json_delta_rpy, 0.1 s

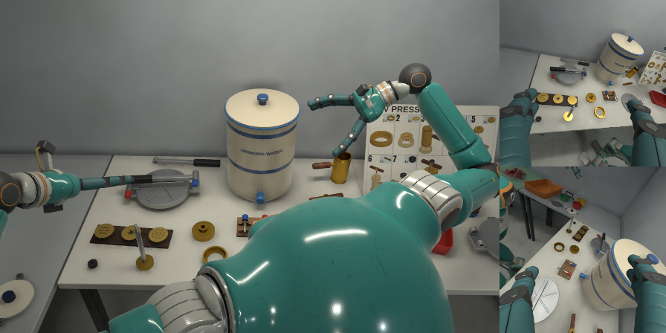R 353 -282 351, 35 76 -54, 91 -16 37, 126, tips 0 -75 146, 12 74 147, -12 74 147. L 409 274 365, 53 -61 -59, -61 -76 25, 126, tips 0 75 145, 12 -74 147, -12 -74 147. Base. Camera -262 311 906, 66 -40 -64, -51 -86 1

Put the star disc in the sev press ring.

{"right": {"position": {"x": 1.4, "y": -2.4, "z": -2.7}, "rotation": {"roll": -0.8, "pitch": 0.1, "yaw": 0.0}, "thumb": {"thumb_x": 0.0, "thumb_y": 2.0, "thumb_z": 0.0}, "index": {"index_x": 0.0, "index_y": -2.0, "index_z": 0.0}, "middle": {"middle_x": 0.0, "middle_y": -2.0, "middle_z": 0.0}}, "left": {"position": {"x": 0.7, "y": 2.1, "z": -2.4}, "rotation": {"roll": -1.1, "pitch": 0.3, "yaw": 0.7}, "thumb": {"thumb_x": 0.0, "thumb_y": -2.0, "thumb_z": 0.0}, "index": {"index_x": 0.0, "index_y": 2.0, "index_z": 0.0}, "middle": {"middle_x": 0.0, "middle_y": 2.0, "middle_z": 0.0}}}
